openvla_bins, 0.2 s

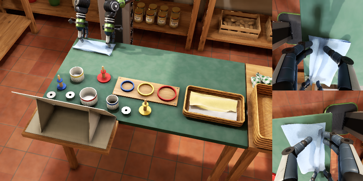R -345 -345 1801, -1 65 76, 23 -74 63, 27, tips 0 -23 146, 12 21 146, -12 21 147. L -166 -309 1773, -1 65 76, -22 74 -63, 27, tips 0 24 146, 12 -21 147, -12 -20 146. Base. Camera 1187, 1 -65 -76

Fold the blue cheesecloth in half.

129 126 129 128 128 128 63 128 128 128 128 127 128 128 127 128 129 126 130 128 128 128 63 128 127 128 128 129 128 128 129 128 128 128 128
